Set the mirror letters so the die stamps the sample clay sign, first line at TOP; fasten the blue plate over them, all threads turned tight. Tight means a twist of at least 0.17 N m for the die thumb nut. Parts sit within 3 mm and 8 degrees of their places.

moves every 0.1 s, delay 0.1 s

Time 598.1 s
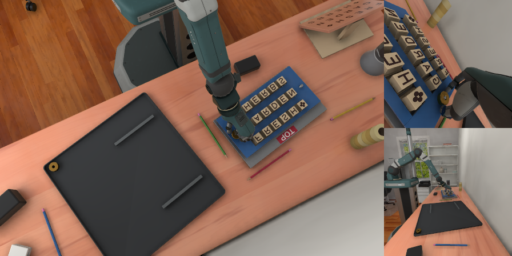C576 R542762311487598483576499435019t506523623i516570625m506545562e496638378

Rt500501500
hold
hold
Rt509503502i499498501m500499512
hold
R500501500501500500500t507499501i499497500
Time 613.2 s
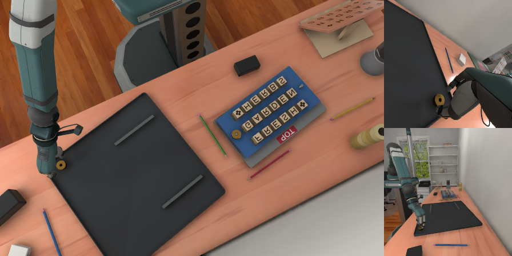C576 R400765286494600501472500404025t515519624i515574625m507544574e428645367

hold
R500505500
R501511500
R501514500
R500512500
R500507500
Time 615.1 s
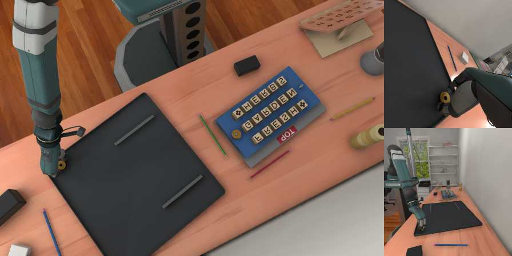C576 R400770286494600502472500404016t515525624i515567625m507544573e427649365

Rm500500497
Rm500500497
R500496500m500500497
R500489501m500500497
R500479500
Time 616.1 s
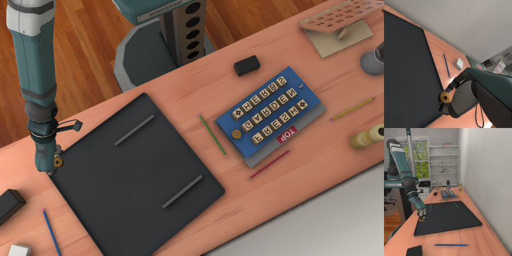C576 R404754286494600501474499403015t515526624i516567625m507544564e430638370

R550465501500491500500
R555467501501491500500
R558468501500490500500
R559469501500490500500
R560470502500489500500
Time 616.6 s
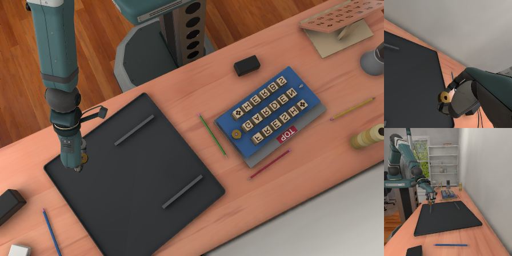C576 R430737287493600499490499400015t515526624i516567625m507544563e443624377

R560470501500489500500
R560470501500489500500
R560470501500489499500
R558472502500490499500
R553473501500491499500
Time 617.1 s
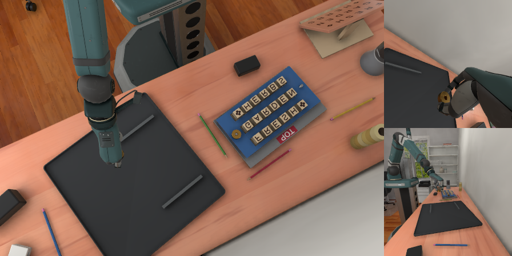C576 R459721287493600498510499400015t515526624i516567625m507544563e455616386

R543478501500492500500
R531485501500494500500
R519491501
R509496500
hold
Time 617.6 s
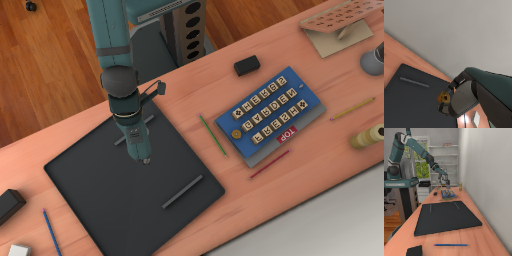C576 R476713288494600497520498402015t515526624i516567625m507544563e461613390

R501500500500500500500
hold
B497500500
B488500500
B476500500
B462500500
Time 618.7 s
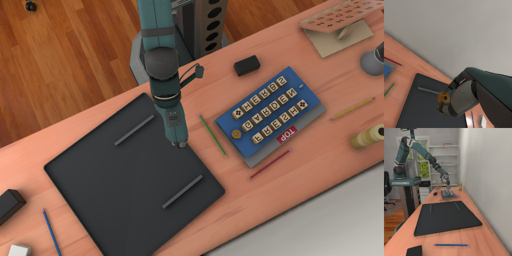C576 R500713300494600497520498402015t516526624i516567625m507545562e485613402

B435500500
B440500500
B449500500
B458500500
B470500500
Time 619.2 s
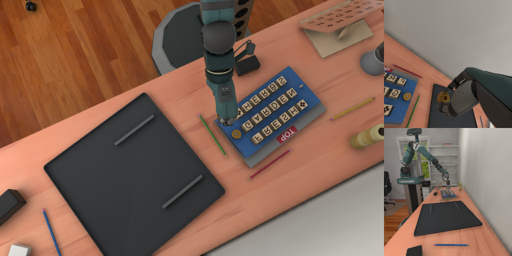C576 R529713314494600497520498402015t516526625i516567625m507545562e513613416

B483500500
hold
hold
hold
hold
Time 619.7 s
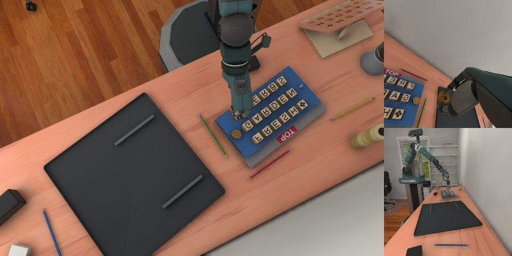C576 R536713318494600497520498402015t516526625i516567625m507545562e521613420

hold
hold
hold
R507503504500498500500t500510498
R516507509500497500500
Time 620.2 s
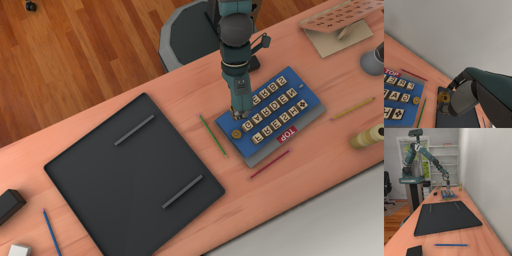C576 R536713318494600497520498402015t516526625i516567625m507545562e521613420

R529513517500494500500
R540517523500491500500
R549522528501489501500
R554525531501488501500
R556526532501487501500
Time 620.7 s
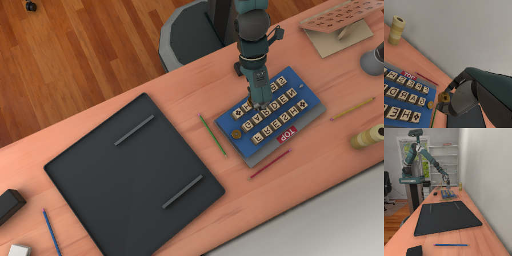C576 R551720326494600497532499405015t516526625i516567625m507545562e526612421

R557525533500486501500
R558525533500486500500
R558526533501487500500
R555527531501487500500
R551528529501488500500
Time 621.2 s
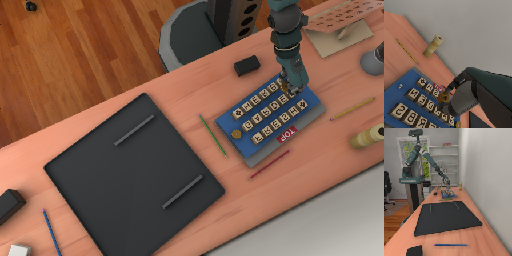C576 R579734342493600496553500415015t516526625i516567625m507545562e538616420

R542530524500490500500
R533530519500492500500
R520528512
R509522505
R502513501
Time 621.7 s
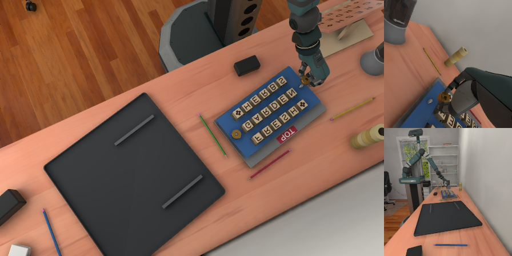C576 R598749353492600496566502425015t516526625i516567625m507545562e550624417

hold
R500500501
hold
hold
hold
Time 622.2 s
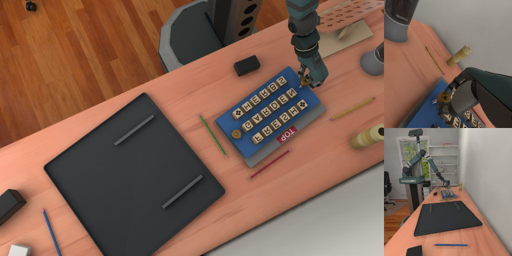C576 R598752353493600496566501425015t516526625i516567625m507545562e552626416

R500506501
R500512501500501499500
R501515501
R501513500
R500510500
R500507500
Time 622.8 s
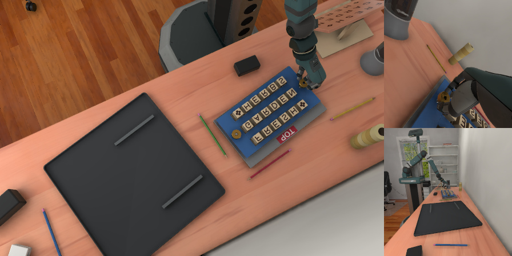C576 R598757354494600496565501424015t516526625i516567625m507545562e553630413

R500506500
R500505500
R500503500
hold
hold
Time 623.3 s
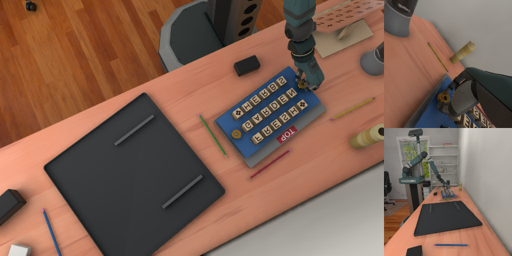C576 R598760354494600496565501424015t515526625i516567625m507545562e554632412

R499501500502505497500
R499501500504511494500
R498501499506518489500
R497501499508523486500
R496501499508526483500
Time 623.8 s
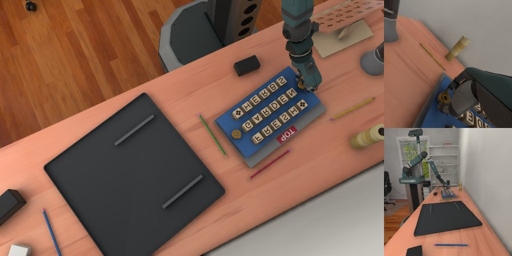C576 R598760353504600502551500414015t514526624i516567625m507545562e554632412

R496501500507526481500
R495502500505525480500t503510497
R495502501504524479500
R496502501503522479500
R496502502501518481500
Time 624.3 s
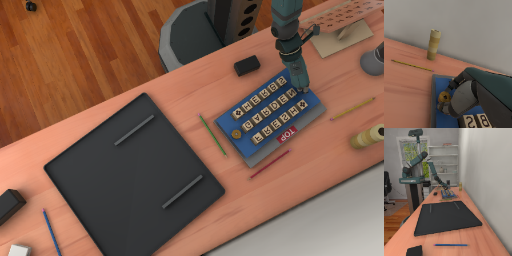C576 R598760353539592503509499400015t515526624i516567625m507545562e552632410

R497501501500510488500
hold
hold
Rt501507499i500493499
Rt500502500i500498500
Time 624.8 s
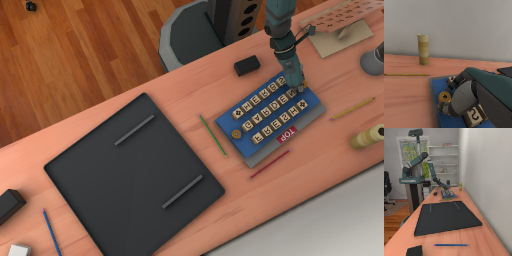C576 R597761353552586498496499400015t516526624i516567625m507545562e553635408

Rt500499500i500501500
R500501501501500500500t500498500i501503500
hold
Ri500501500
R500498500
R500493500t500499500i500501500m500499505
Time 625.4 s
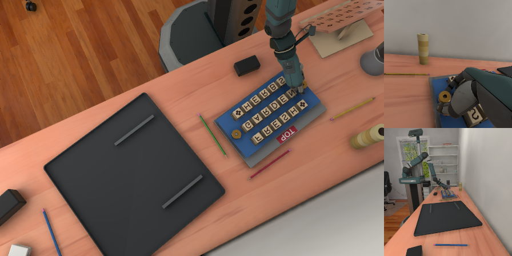C576 R597761354552586498496500400019t516524624i516570625m507545562e553635408

R500487500500499501500i500501500m500498507
R501484500501497505500t499498500m500498507
R501486500504493510500i499501500m500500506
R502490500507488516500m500500505
R503494500509483521500
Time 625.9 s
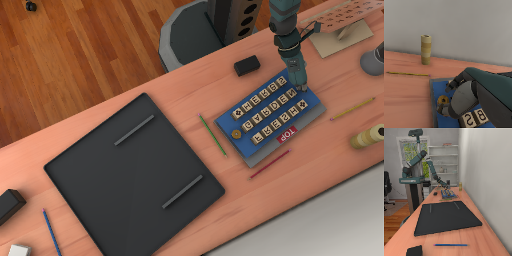C576 R597755354543590504502504400020t515522624i515571625m507543571e551629412

R504496500511479523500
R503497499513478523500
R503497499514476522500
R503497499515476520500
R504498500514477517500
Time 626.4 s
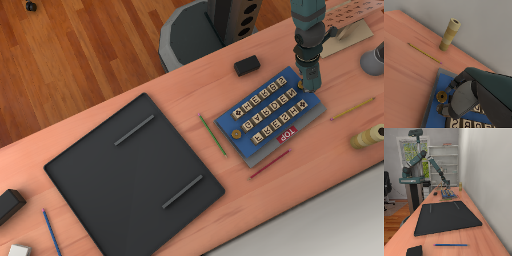C576 R597754354499595532533530411021t515522624i515572625m507543574e552629412

R503499500513480514500
R502499500510485510500
R501499499507490506500
R501499500503495503500
hold
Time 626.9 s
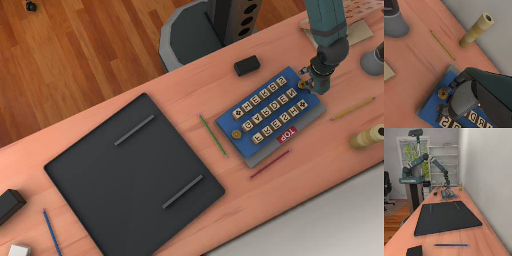C576 R597753354471585543548552429021t515522624i515572625m507543574e556638408

hold
hold
R499503500
R498506500
R498506500
R499505500
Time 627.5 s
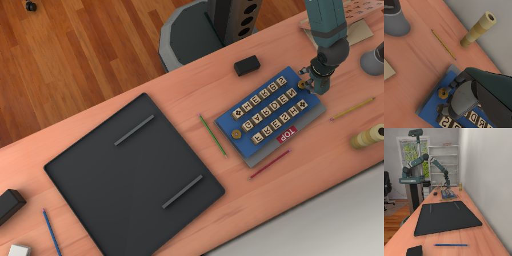C576 R597754355470585543548553430021t515522624i515572625m507543574e556639407

R497503499501501500500
R493503499
R491503500501502500500
R490502502
R491502505i499504501
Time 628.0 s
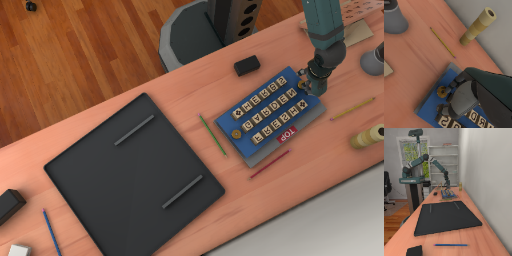C576 R595755354471585544547553429019t515522624i515569625m507543574e556639407

R492502508
R495503510i499505501
R497503510
R500503510501499500500i499505500
R503503510501498501500
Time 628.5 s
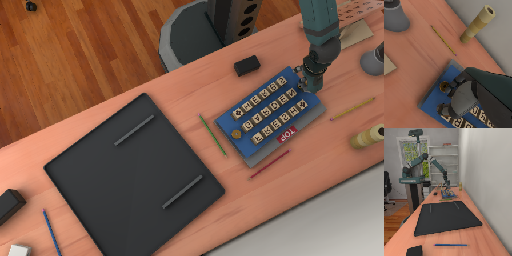C576 R593754357472585544546552428020t515522624i515570625m507543574e555637408

R505504508501498501500i500505501
R507503506501498501500
R508503503
R508504501501498500500i500506501
R507504498
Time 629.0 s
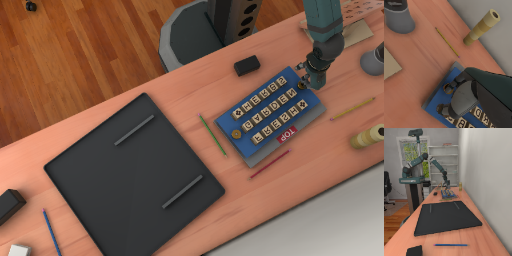C576 R596754359470585543548553430020t515522624i515570625m507543574e556637409

R506503496
R504503493i500508501
R502503492500501500500
R498502492500502500500i499509501
R495502493i498510501
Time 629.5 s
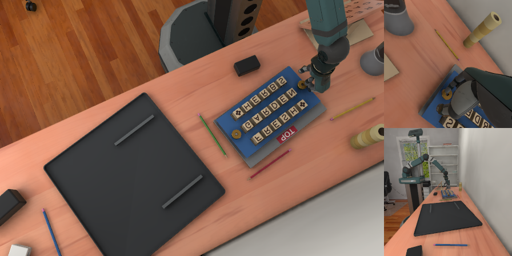C576 R598755356470585543549553430019t515522624i516569625m507543574e557639408

R492503494501502500500i498510501
R490503497
R489504500501502500500i498509501
R489504504
R491504507
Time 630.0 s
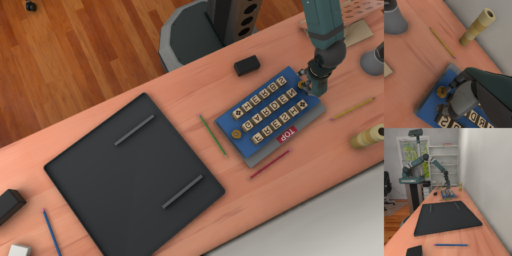C576 R595754354471585544547552429021t515522624i515572625m507543574e556639407

R492504509501500501500
R495504510
R497505511501499501500
R501505510
R503505510501498501500i500507501
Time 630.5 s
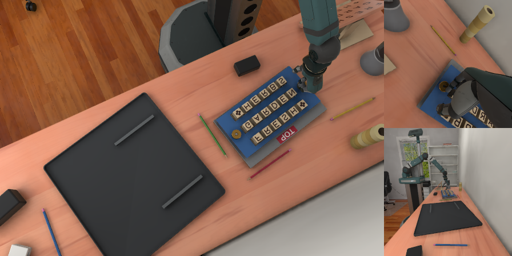C576 R593754357472585543547552428021t515522624i514573625m507543574e554636408

R506505508
R507504506501498501500
R508504503501498501500i500507501
R508504501
R508504498i501507501
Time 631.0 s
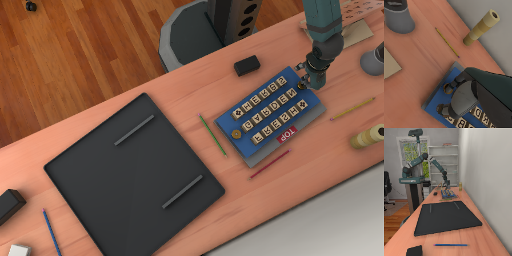C576 R596755359470585543549552430021t515522624i514572625m507543574e556636409

R507504496
R504504494
R502504493
R499503492501501500500
R496503493
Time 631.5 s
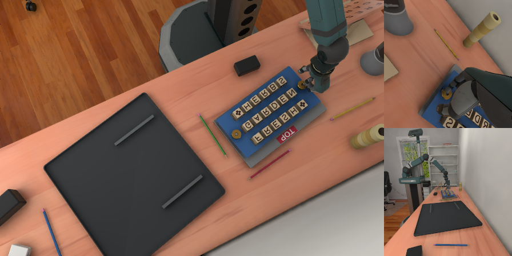C576 R598755356470585543549552430020t515522624i516570625m507543574e557639408

R496503496500501500500i499510501
Ri498510501
hold
hold
Ri498510501
